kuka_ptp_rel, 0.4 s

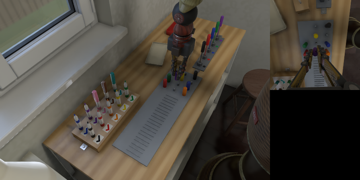R joints 24 31 33 100 0 15 -94, 475 -200 94, 0 0 -100, -94 35 0, 14. Torso joints 350. Camera 463 476 755, 19 -63 -76, -97 -23 -6

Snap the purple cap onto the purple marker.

PTP_REL {A1 -7.28, A2 -1.65, A3 -3.68, A4 -2.33, A5 -0.07, A6 7.67, A7 7.35}
GRIP(0.0)
